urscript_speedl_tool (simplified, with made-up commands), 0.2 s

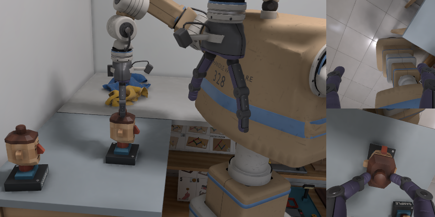R -105 355 862, 0 100 0, 12 0 -99, 33, tips 0 -26 146, 0 24 147. L 101 201 514, 0 100 0, -46 0 89, 126, tips 0 75 146, 0 -74 147. Base. Camera 1299, 2 37 93, 100 -4 0

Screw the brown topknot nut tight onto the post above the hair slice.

right: speedl(in_tool([-0.001, -0.003, 0.002, -0.02, 0.00, -2.18]), a=5)
right: rq_move(188)
right: set_thumb([0.000, 0.000, 0.000])
right: set_index([0.000, 0.000, 0.000])
left: speedl(in_tool([0.000, 0.000, 0.000, 0.00, 0.00, 0.00]), a=5)
left: rq_move(0)
left: set_thumb([0.000, 0.000, 0.000])
left: set_index([0.000, 0.000, 0.000])
set_base([0.000, 0.000, 0.00])
